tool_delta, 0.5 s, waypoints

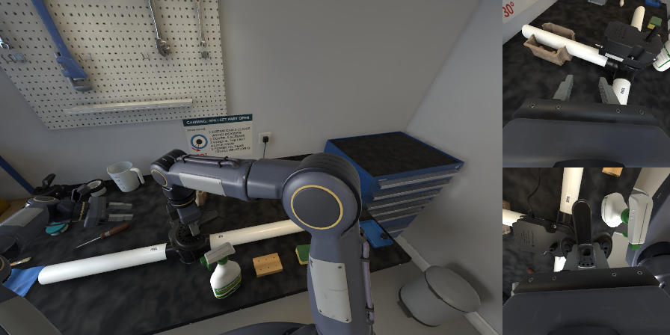R -174 463 312, 0 100 0, 54 0 -84, 26. L -483 556 443, 70 57 44, 53 0 -85, 50. Base. Camera 745, 0 61 80, 100 0 0

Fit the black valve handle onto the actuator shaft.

R494500500500499497474 L500500500500500500500 B500500500
